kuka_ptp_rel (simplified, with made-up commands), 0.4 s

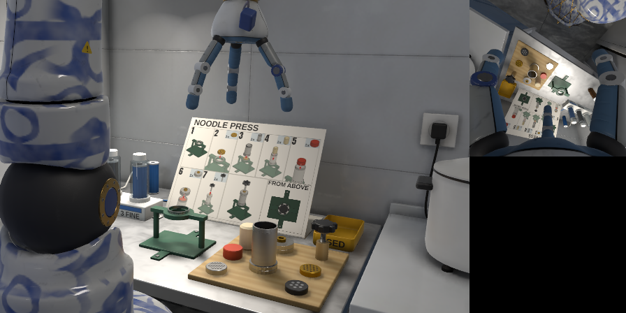R joints -13 -5 -20 102 -2 83 -96, 394 -44 1151, 0 0 -100, 0 100 0, 142, tips 0 -82 147, 71 41 147, -71 41 147. Torso joints 508. Base. Camera -273 -328 1202, 90 39 -19, 40 -92 4

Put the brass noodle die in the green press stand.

PTP_REL {A1 0.04, A2 -0.17, A3 -0.05, A4 0.11, A5 -0.02, A6 0.01, A7 -0.08}
SET_base({forward 43.6, left 12.4, turn_left 0.08})
